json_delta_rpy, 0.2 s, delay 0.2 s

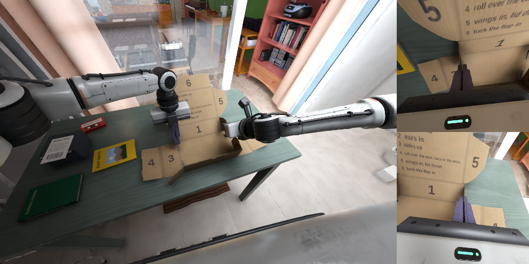R 535 -225 861, 74 8 -67, 10 -99 0, 2. L 500 2 851, -12 -1 -99, 10 -100 0, 3. Base. Head -12 49. Camera 146 -16 1297, 65 -14 -75, -21 -98 0

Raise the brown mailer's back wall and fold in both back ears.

{"right": {"grip": 0.16}, "left": {"grip": 0.00}}
